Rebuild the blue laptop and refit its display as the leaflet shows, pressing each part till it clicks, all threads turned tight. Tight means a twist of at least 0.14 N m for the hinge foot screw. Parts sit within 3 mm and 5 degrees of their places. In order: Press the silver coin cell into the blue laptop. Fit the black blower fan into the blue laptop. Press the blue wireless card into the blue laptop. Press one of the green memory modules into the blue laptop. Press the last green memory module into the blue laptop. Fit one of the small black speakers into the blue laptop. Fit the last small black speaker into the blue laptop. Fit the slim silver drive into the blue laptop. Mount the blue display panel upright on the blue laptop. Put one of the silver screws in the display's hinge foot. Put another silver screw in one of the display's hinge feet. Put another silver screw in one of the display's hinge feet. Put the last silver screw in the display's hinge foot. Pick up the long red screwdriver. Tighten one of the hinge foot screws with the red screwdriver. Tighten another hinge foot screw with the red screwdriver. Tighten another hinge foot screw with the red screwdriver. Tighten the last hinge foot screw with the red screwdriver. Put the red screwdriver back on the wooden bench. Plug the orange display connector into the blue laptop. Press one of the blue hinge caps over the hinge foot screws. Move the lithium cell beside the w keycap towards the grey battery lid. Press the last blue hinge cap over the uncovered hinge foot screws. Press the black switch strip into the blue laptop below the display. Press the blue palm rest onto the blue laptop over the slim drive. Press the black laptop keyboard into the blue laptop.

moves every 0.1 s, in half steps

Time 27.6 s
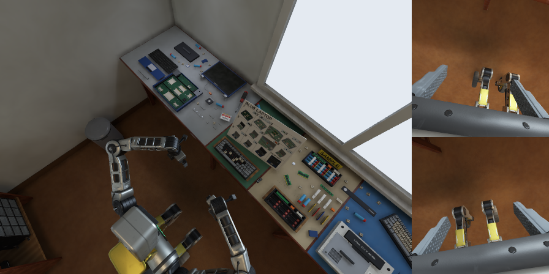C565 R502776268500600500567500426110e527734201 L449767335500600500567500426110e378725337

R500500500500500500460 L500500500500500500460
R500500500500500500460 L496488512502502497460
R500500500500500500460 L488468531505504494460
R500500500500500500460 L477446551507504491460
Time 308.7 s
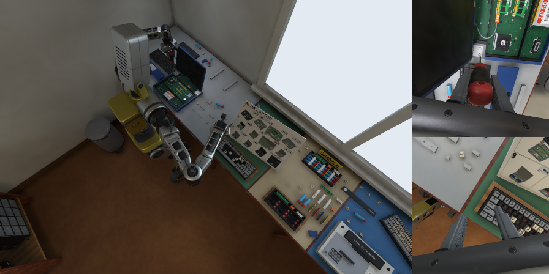C565 R508777377501597526600500496048e474716299 L423772536499600499418499443033e353723524

L500500500500394500500
L500500500500394500500
L500500500500392500500
L500500500500392500500
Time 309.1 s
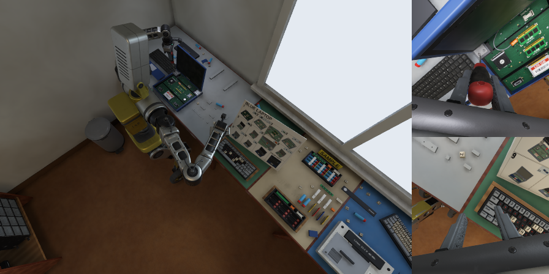C565 R508777377501597526600500496048e474716299 L423772536500600499492499400033e352724524

L500500500500394500500
L499498502500394500500e496496499
L499498502500394500500
L500500500500394500500
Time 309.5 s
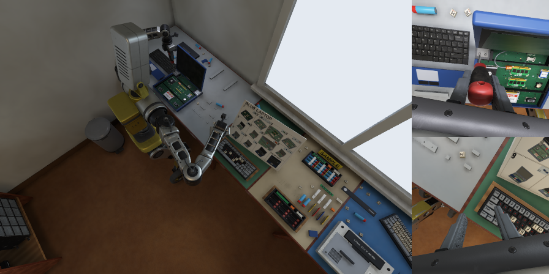C565 R508777377501597526600500496048e475715299 L423771536501600499565499424033e352724524

L500502500500394500500
L499500502500394500500
L499498502500392500500
L500498500500392500500e497492500
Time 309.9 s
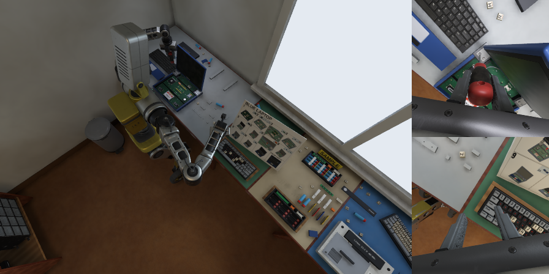C565 R508777377501597526600500496048e475715299 L423772536501600500600499492033e351725524

L500502500500400500500
L500510500500438500500
L498518499500484500500
L500514500500540500500
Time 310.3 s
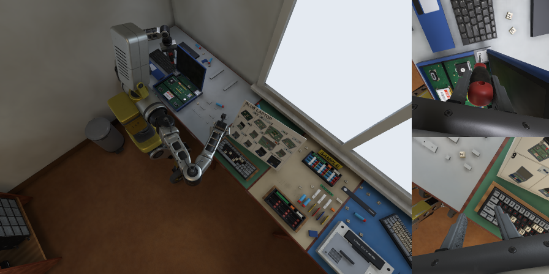C565 R508777377501597526600500496048e475715299 L423772536502600500597498525033e351724524

L500514500500584500500
L500514500499604502500
L500514500499608502500
L500512500499608502500
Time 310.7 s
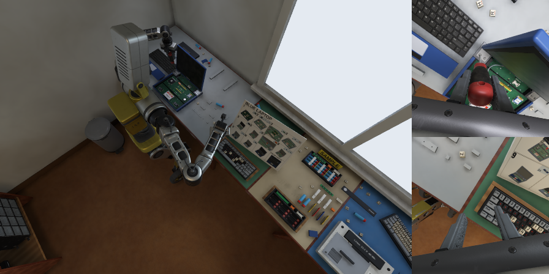C565 R508777377501597526600500496048e475715299 L423773536501600500588499453033e351724524

L501510498498610499500
L500510497498610499500e500498500
L500510497499610502500e500498500
L500510497499610502500e504500501
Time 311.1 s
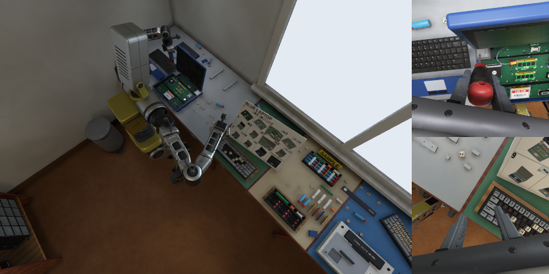C565 R508777377501597526600500496048e475715299 L423773536501600500539500408033e352724524

L500510497499610502500e504500501
L500510497497608500500e504500501
L500510497497608500500e504500501
L500510497499610502500
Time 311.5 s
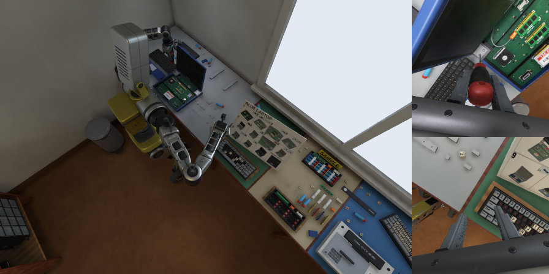C565 R508777377501597526600500496048e475715299 L423773536500600500454500411033e352724524

L497510498499610502500
L497510498499610502500
L498510499499610502500
L498510499499608502500
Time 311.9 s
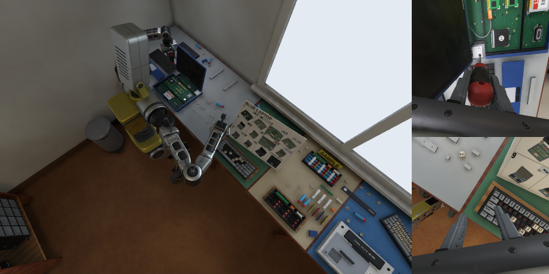C565 R508777377501597526600500496048e475715299 L423773536499600500404499471033e352724524

L497508500499608502500
L497508500499610502500e500498500
L497508500499610502500e497492500
L497508500500610503500
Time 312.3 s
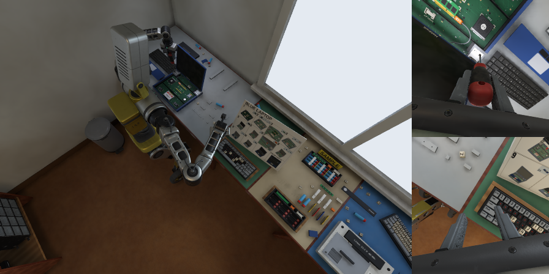C565 R508777377501597526600500496048e475715299 L423773536499600501412499547033e352723524

L497508500502608501500
L499508502499608502500
L499508502499602502500
L499508502500566500500
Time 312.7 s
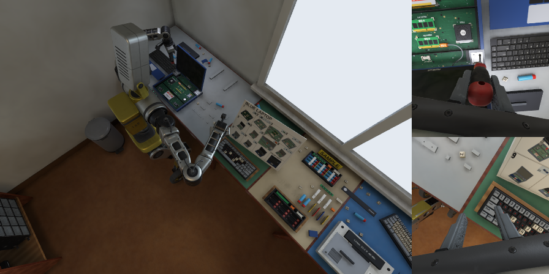C565 R508777377501597526600500496048e474716299 L422773536499600502465498594033e352724524

L497508500500526500500
hold
L500508500
hold
L500498500
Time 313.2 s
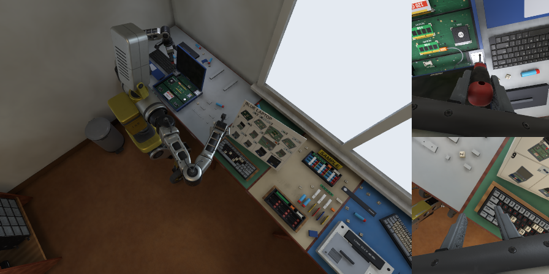C565 R508777377501597526600500496048e474716299 L422773536500600502469498595033e351724524

L500490500500496500500
L500488500500458500500
L500492500500418500500
L501498498500398500500
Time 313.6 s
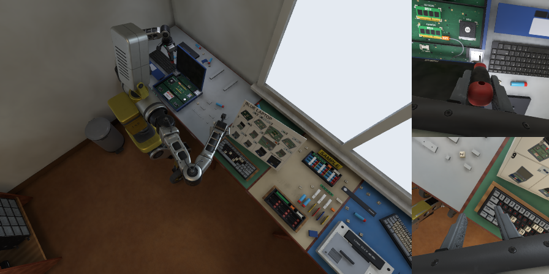C565 R508777377501597526600500496048e474716299 L422771536499600501443498582033e352724524

L501500498500394500500e504496501
L500500500500394500500
L500500500500394500500
L500500500500394500500
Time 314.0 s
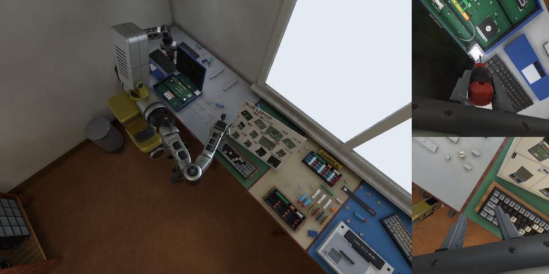C565 R508777377501597526600500496048e475715299 L422771536499600500400499508033e352723524

L501500498502394501500
L501500498502394501500
L502500501500394500500e502492501
L502500501501392498500
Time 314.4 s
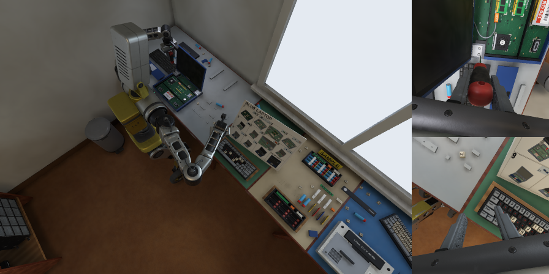C565 R508777377501597526600500496048e475715299 L423772536498600499418498443033e353723524

L502498501501392498500
L500500500500394500500
L499500502500394500500
L500500500500394500500
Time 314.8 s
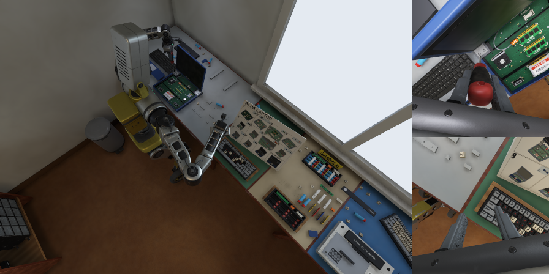C565 R508777377501597526600500496048e475715299 L423771536499600499492499400033e352724524

L500500500500394500500
L500500500500394500500
L499500502500392500500
L499498502500392500500e497492500
